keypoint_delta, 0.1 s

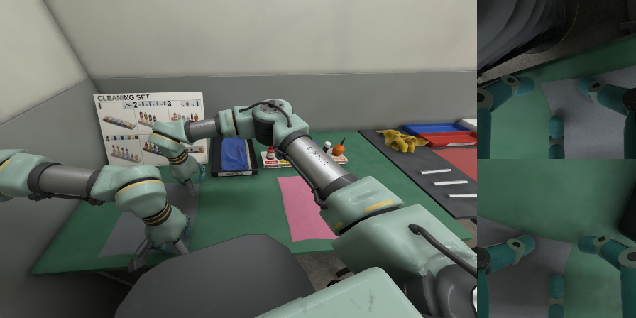R -170 484 378, 9 99 11, 98 -7 -20, 53, tips 0 -35 147, 29 17 147, -30 17 146. L -164 483 160, 10 99 -10, -96 7 -25, 52, tips 0 34 147, 30 -18 146, -30 -17 147. Base. Head -17 43. Camera 507, 0 68 73, 100 0 0

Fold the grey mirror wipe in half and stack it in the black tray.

R500505500504500499495501501t500500500i500500500m500500500 L500505500496501498504500501t500500500i500500500m500500500 B500500500 E500500
